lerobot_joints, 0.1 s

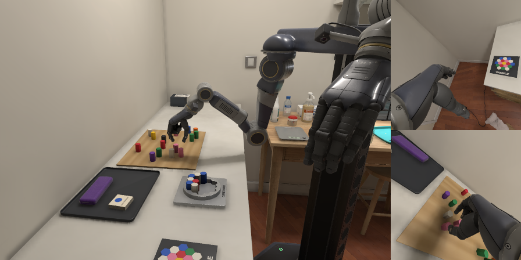R joints 80 17 -42 114 5 -91 13, 371 -470 97, 0 1 -100, 68 -73 0, 19, tips 15 23 124, 15 71 125, 6 44 74, -10 40 66, -21 39 60. L joints 44 88 -52 89 62 -98 33, 559 240 353, 0 0 -100, -100 0 0, 96, tips 15 12 123, 21 -106 124, 4 -106 125, -13 -107 122, -28 -104 102. Torso joints 601. Base. Camera 957 401 522, -58 -74 -34, -79 62 -1
{"right_j1.pos": 79.7, "right_j2.pos": 17.1, "right_j3.pos": -41.6, "right_j4.pos": 114.4, "right_j5.pos": 4.9, "right_j6.pos": -90.6, "right_j7.pos": 13.0, "right_grip.pos": 20, "right_thumb_x.pos": 15.2, "right_thumb_y.pos": 22.9, "right_thumb_z.pos": 124.2, "right_index_x.pos": 14.9, "right_index_y.pos": 71.0, "right_index_z.pos": 125.0, "right_middle_x.pos": 6.1, "right_middle_y.pos": 43.7, "right_middle_z.pos": 74.2, "right_ring_x.pos": -10.2, "right_ring_y.pos": 40.1, "right_ring_z.pos": 65.8, "right_little_x.pos": -21.2, "right_little_y.pos": 39.2, "right_little_z.pos": 59.6, "left_j1.pos": 44.3, "left_j2.pos": 87.5, "left_j3.pos": -52.2, "left_j4.pos": 89.3, "left_j5.pos": 62.0, "left_j6.pos": -98.0, "left_j7.pos": 32.9, "left_grip.pos": 100, "left_thumb_x.pos": 15.1, "left_thumb_y.pos": 12.0, "left_thumb_z.pos": 123.1, "left_index_x.pos": 21.1, "left_index_y.pos": -105.7, "left_index_z.pos": 124.2, "left_middle_x.pos": 4.0, "left_middle_y.pos": -106.2, "left_middle_z.pos": 125.3, "left_ring_x.pos": -12.5, "left_ring_y.pos": -106.9, "left_ring_z.pos": 121.5, "left_little_x.pos": -28.1, "left_little_y.pos": -104.4, "left_little_z.pos": 102.2, "t1.pos": 601.4, "forward.pos": 0.0, "left.pos": 0.0, "turn_left.pos": 0.0}

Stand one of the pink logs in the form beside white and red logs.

{"right_j1.pos": 82.7, "right_j2.pos": 18.6, "right_j3.pos": -39.1, "right_j4.pos": 111.7, "right_j5.pos": 6.1, "right_j6.pos": -89.0, "right_j7.pos": 11.1, "right_grip.pos": 20, "right_thumb_x.pos": 15.3, "right_thumb_y.pos": 23.5, "right_thumb_z.pos": 124.2, "right_index_x.pos": 14.7, "right_index_y.pos": 70.6, "right_index_z.pos": 124.9, "right_middle_x.pos": 6.1, "right_middle_y.pos": 43.9, "right_middle_z.pos": 74.5, "right_ring_x.pos": -10.3, "right_ring_y.pos": 40.0, "right_ring_z.pos": 65.8, "right_little_x.pos": -21.7, "right_little_y.pos": 39.3, "right_little_z.pos": 59.3, "left_j1.pos": 44.3, "left_j2.pos": 87.5, "left_j3.pos": -52.2, "left_j4.pos": 89.2, "left_j5.pos": 62.0, "left_j6.pos": -98.0, "left_j7.pos": 32.9, "left_grip.pos": 100, "left_thumb_x.pos": 15.1, "left_thumb_y.pos": 12.0, "left_thumb_z.pos": 123.1, "left_index_x.pos": 21.1, "left_index_y.pos": -105.7, "left_index_z.pos": 124.2, "left_middle_x.pos": 4.0, "left_middle_y.pos": -106.2, "left_middle_z.pos": 125.3, "left_ring_x.pos": -12.5, "left_ring_y.pos": -106.9, "left_ring_z.pos": 121.5, "left_little_x.pos": -28.1, "left_little_y.pos": -104.4, "left_little_z.pos": 102.2, "t1.pos": 601.2, "forward.pos": 0.0, "left.pos": 0.1, "turn_left.pos": 0.0}
